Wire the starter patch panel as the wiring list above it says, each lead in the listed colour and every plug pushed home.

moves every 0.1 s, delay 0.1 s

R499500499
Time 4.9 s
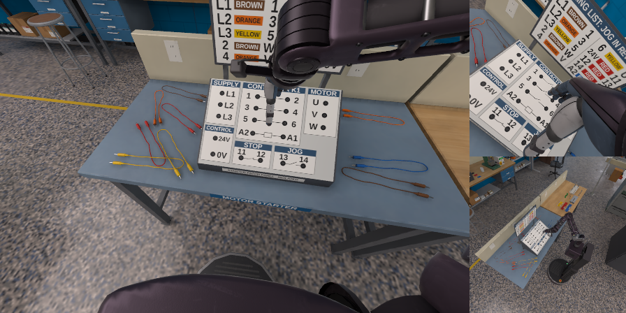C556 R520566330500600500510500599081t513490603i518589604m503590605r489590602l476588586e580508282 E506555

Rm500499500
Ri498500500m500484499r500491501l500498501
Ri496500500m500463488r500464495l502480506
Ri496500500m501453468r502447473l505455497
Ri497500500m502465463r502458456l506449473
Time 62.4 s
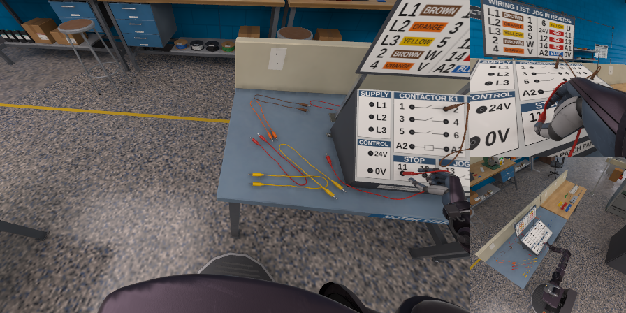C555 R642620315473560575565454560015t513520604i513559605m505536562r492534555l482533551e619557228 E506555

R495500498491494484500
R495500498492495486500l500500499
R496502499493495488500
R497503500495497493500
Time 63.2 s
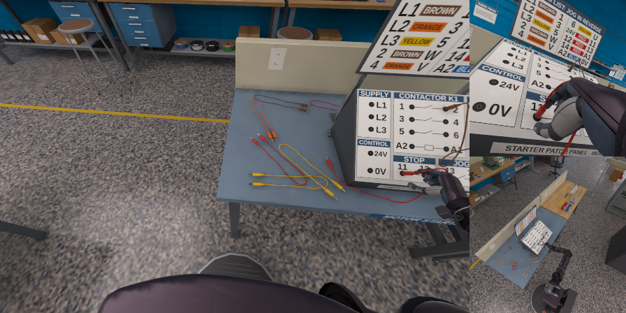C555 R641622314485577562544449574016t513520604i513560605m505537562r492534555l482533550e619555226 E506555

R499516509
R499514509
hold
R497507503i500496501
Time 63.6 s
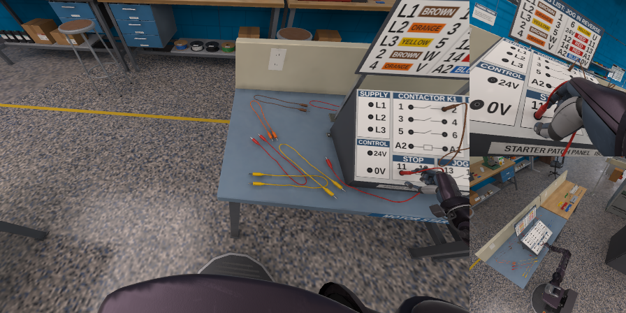C555 R642624316486576564544447573016t513520604i512560605m505537562r492534555l482533550e620557230 E506555

R497503501
R498500502
R498497503i500495500
R500494506
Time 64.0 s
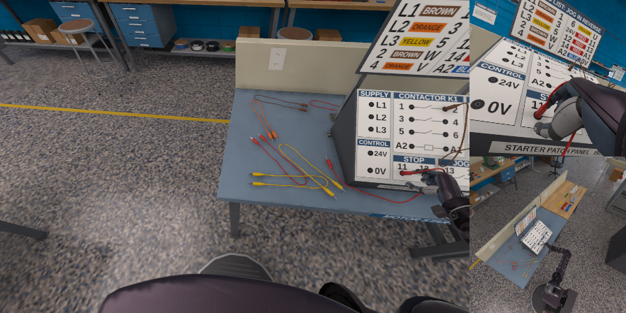C555 R642623315486577563544448573016t513520604i512560606m505536562r492534555l482533550e619556228 E506555

R502493509i501496499
R502494508
Ri500500499
Ri500502500
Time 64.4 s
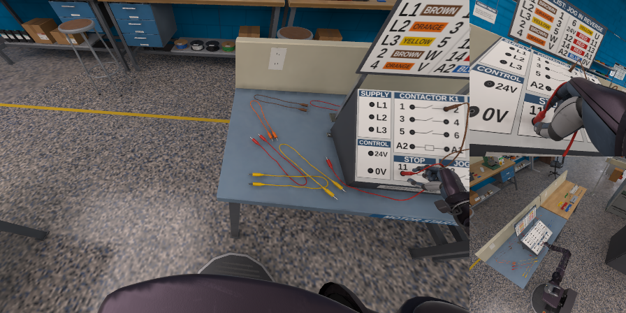C555 R642621317485577562544449574013t513520604i513555605m505536562r492534555l482533550e619556228 E506555

hold
R499499500i500502500
Ri499502500
Ri499503500
R499494497501500501500
R498483493502500504500i500502501
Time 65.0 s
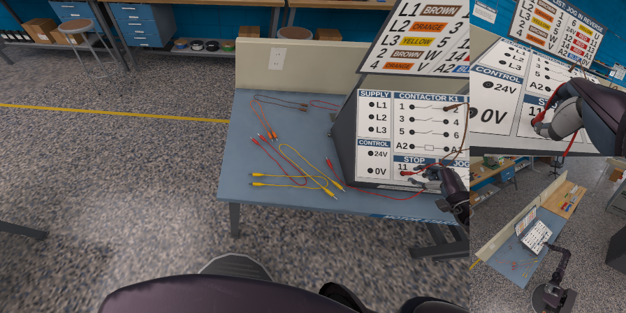C555 R643621318485577562544449574015t513520604i513557605m505537562r492534555l482533550e619556228 E506555

R499478491505501508500
R500481492507502513500
R500486495509502516500
R500488497510501518500
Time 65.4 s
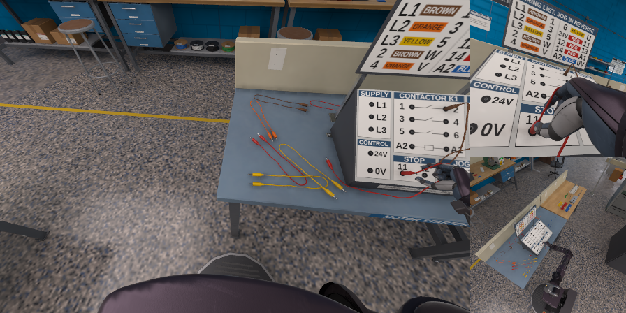C555 R642614315478571566551450571015t513520604i513559606m505537562r492534555l482533550e619554224 E506555

R501489498510501518500
R501489498509502518500
R500489498509502517500i500501499
R500490499510502517500
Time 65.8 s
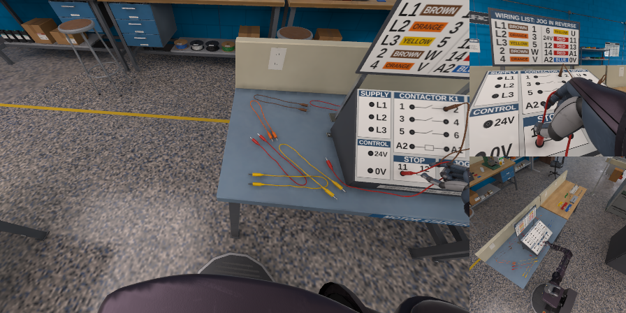C555 R643610314463554575564456563015t513520604i513559606m505537562r492534555l482533550e619554224 E506555

R500490500510502518500
R501490499509502518500
R501490499509502518500i499502500
R500490500510502517500
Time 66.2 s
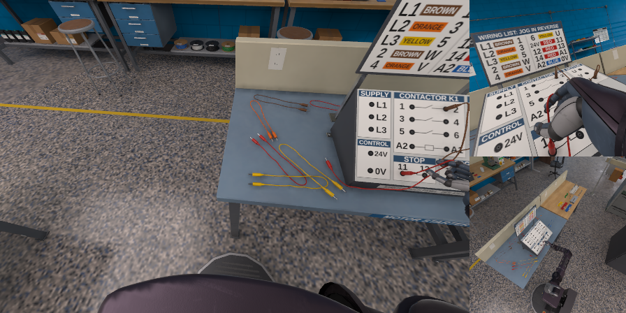C556 R643605314454534582576467556015t513520604i513558605m505537562r492534555l482533550e619555225 E506555

R499489501510502517500
R500489501510502517500
R500489501510502518500
R500490501510502518500
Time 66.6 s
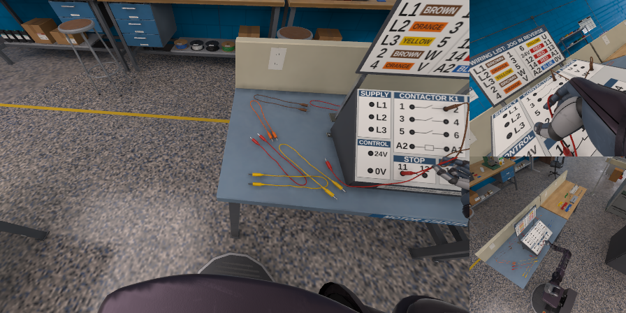C556 R643601315450510586584480551015t513520604i512559605m505537562r492534555l482533550e619556227 E506555

R499490501509501517500i500501501
R499490502509501517500
R499489502510502517500
R499489502510502518500i501500500
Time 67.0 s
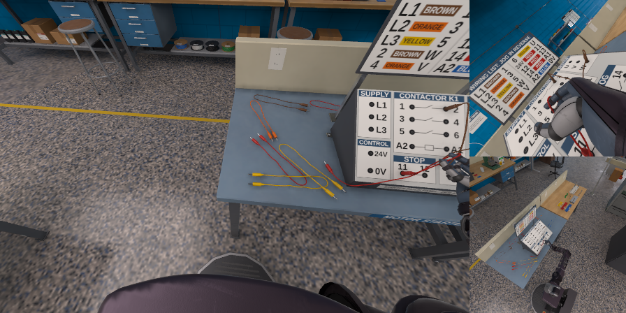C556 R644596315452487587588496547016t513520604i512560606m505537562r492534555l482533550e619558228 E506555

R499489502510502518500
R499489502509502517500
R499489503509502517500
R499488503510502517500i501499500
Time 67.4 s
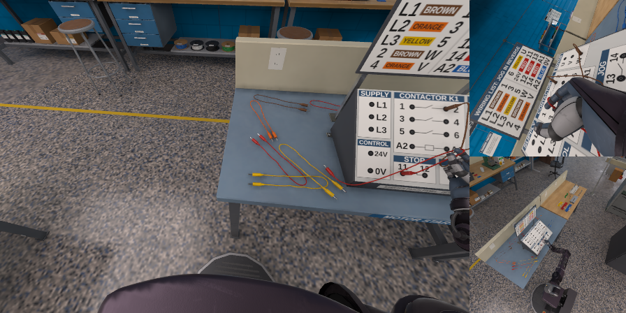C556 R644592316462464585588513545016t513520604i512560606m505537562r492534555l482533550e619558229 E506555

R498487503510502517500i502499500
R498487503510502517500i502498500
R499486503510502517500
R499486504510502517500
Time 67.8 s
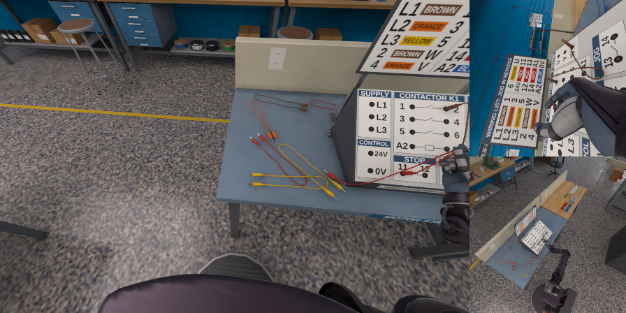C556 R644589317476446580584530545016t513520604i512560605m505537562r492534555l482533550e618559230 E506555

R498485504509502516500
R498486505508502516500
R498492505508502518500i499499499
R499493506508502519500i499500500
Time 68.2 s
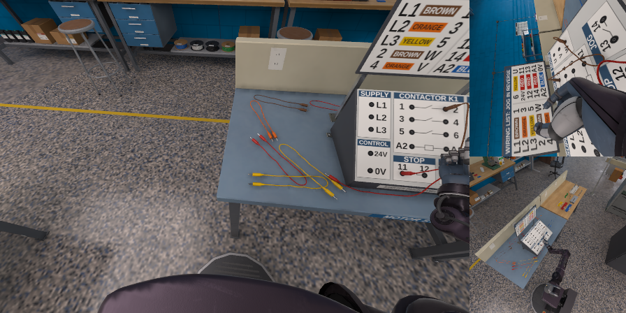C555 R645583319493432573576543548015t512520604i514558606m505537562r492534555l482533550e619558231 E506555

R499492507508502518500
R499492507508502518500
R499494508508502518500
R500496509509502518500
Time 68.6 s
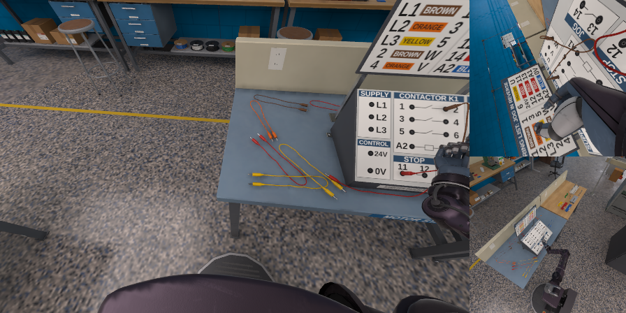C555 R646580321514425565565557551015t512520604i513559606m505537562r492534555l482533550e619558232 E506555

R501499510509502518500e501500510
R501502510508502518500
R500504509508502518500
R499508507508502518500
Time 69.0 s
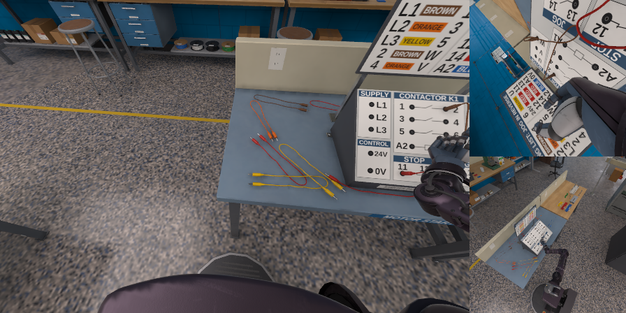C555 R647579324535424555550565557015t512520604i513559606m505537562r492534555l482533550e619558235 E506555

R499508506508502518500
R499507506508502518500
R499507505509502518500
R499507505509502519500
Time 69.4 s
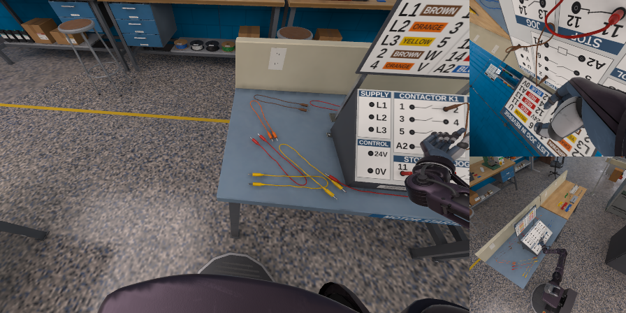C555 R648583327556431546535569563015t512520604i513559606m505537562r492534555l482533550e618560239 E506555

R499508505508502519500
R499508505508502518500
R499507505508502518500
R500507505508501518500
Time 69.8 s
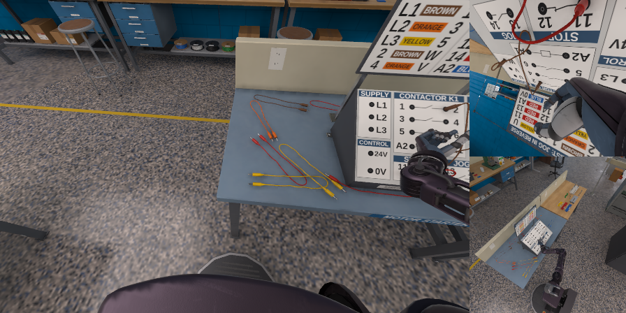C555 R649587329574443536518568571015t512520604i513559606m505537562r492534555l482533550e618561242 E506555

R500506505509501518500
R500507505509502518500
R499507505508502518500
R500507505508502518500
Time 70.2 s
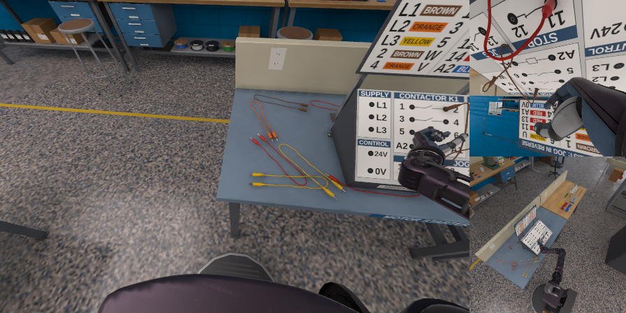C555 R650590331587460528503562578015t512520604i513559606m505537562r492534555l482533550e618561243 E506555

R501505505508502518500
R501505506508502518500e500496504
R500503506507501514500
R500501503504501507500
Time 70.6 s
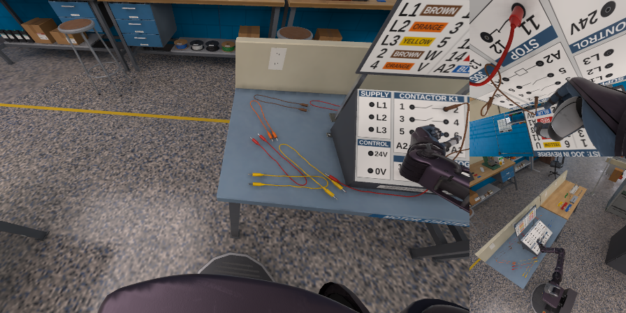C555 R650594333596481522491552585015t512520604i513559606m505537562r492534555l482533550e617560244 E506555

hold
hold
hold
B499504496
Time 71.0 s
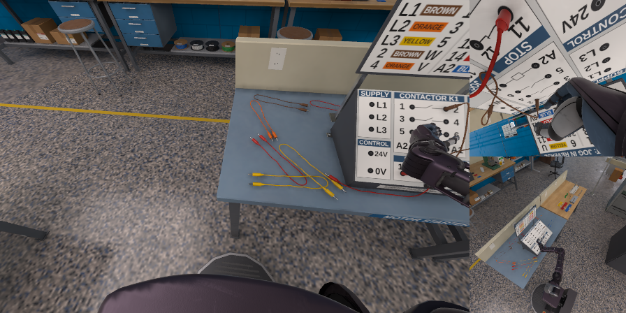C555 R651594333597487521488548587015t512520604i513559606m505537562r492534555l482533550e617560245 E506555

B498515486
B497530471
B496545457
R494496499500500500500 B495556447
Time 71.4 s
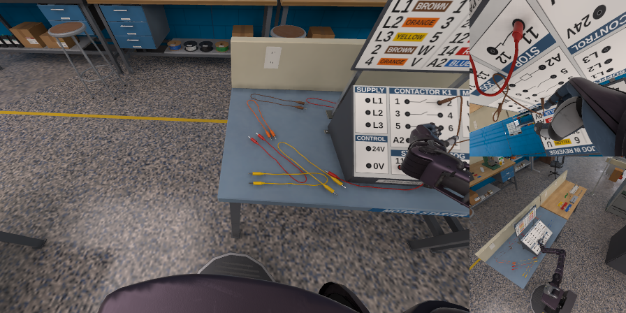C556 R650595334597487521488549587015t512520604i513559606m505537562r492534555l482533550e617560247 E506555

B495560444
B495558446
B495550453
B496539463
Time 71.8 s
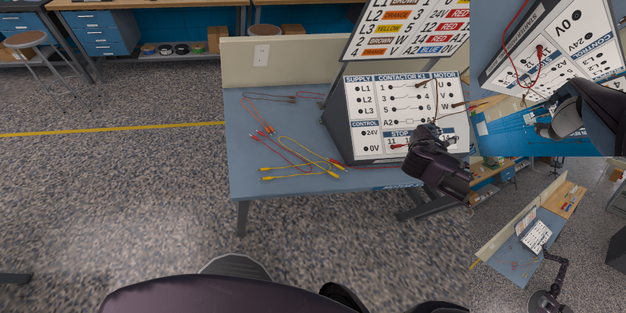C555 R651594334597487521488548587015t512520604i513559606m505537562r492534555l482533550e621560247 E506555

B498523478
hold
hold
hold
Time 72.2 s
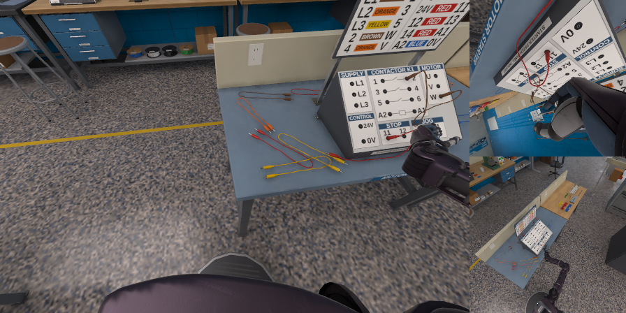C555 R652594333597487521488549587015t512520604i513559606m505537562r492534555l482533550e619560245 E506555

hold
hold
hold
hold
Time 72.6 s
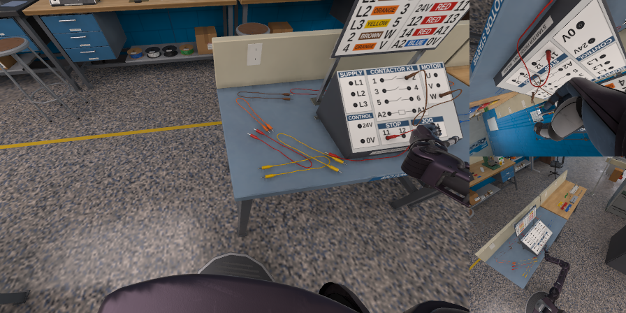C555 R651594333597487521488549587015t512520604i513559606m505537562r492534555l482533550e618560245 E506555

hold
hold
hold
R490494505504503506500
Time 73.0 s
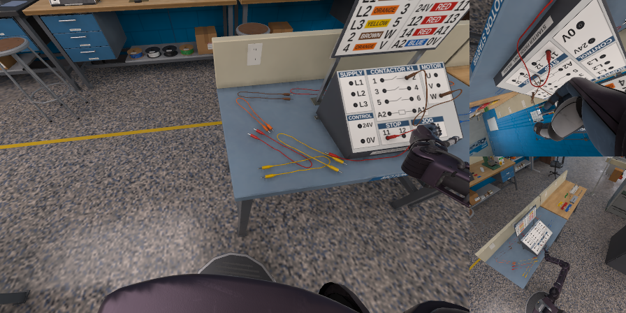C556 R651595333597487521488549587015t512520604i513559606m505537562r492534555l482533550e617560245 E506555

R481489510507507511500
R476486513509509514500
R477485513510509515500
R479485512510508515500
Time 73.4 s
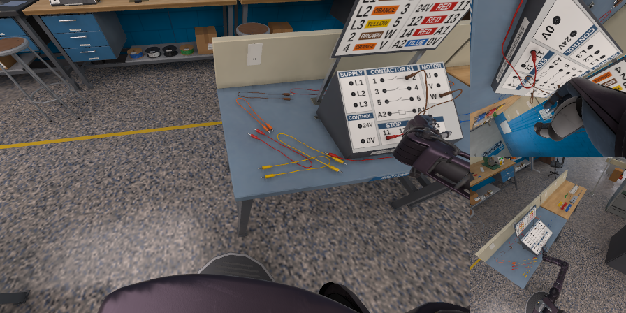C556 R644591337599500511489538592015t512520604i513559606m505537562r492534555l482533550e617560249 E506555

R479485511510508515500
R478486511510509515500
R478487512510509515500
R478489513509509515500
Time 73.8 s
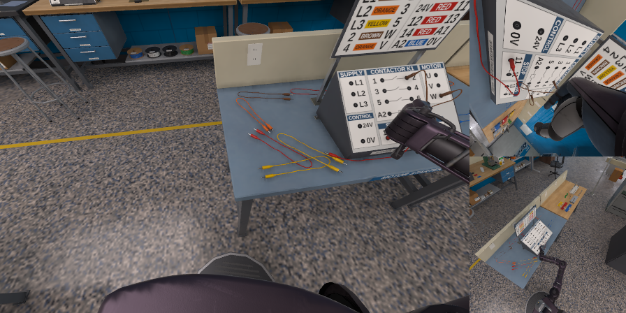C555 R636586341598521501494523597015t512520604i513559606m505537562r492534555l482533550e615560255 E506555

R478492513509509514500e493495519
R477496513510509514500e493483520
R477499512510509515500e493474520
R478502511510509515500e492476519
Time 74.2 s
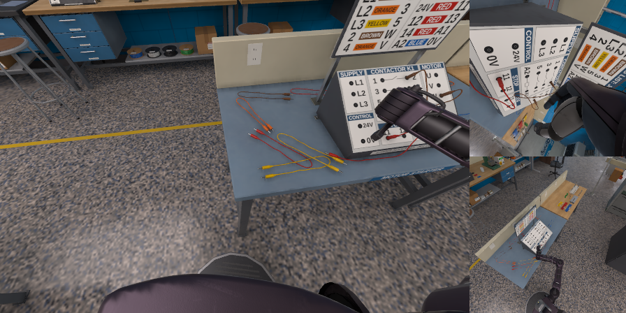C556 R627584346591542493503510599015t512520604i513559606m505537562r492534555l482533550e612557264 E506555

R479506510510509515500
R480511510510508515500
R482513510509508515500
R483514509509509515500
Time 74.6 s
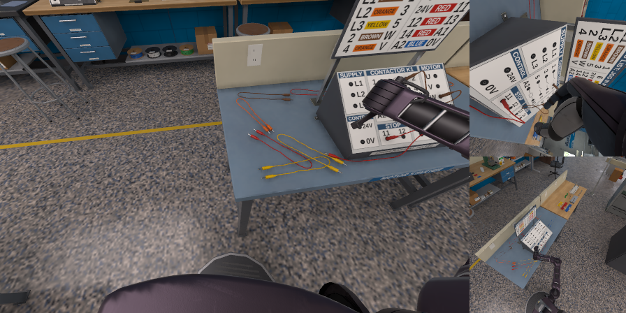C556 R618589351578561490514498599015t512520604i513559606m505537562r492534555l482533550e608552271 E506555

R484515508510510514500
R484517507510511513500
R485517508509512512500
R486518507508513512500
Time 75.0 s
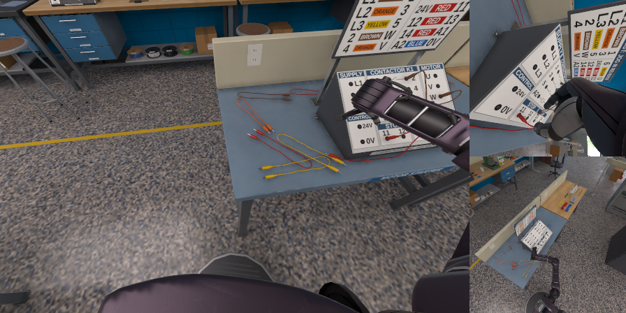C556 R612596354563577488530490595015t512520604i513559606m505537562r492534555l482533550e605554275 E506555

R487519507509513512500
R488519506509513511500
R488520506509514511500
R488520505508514511500e488481516
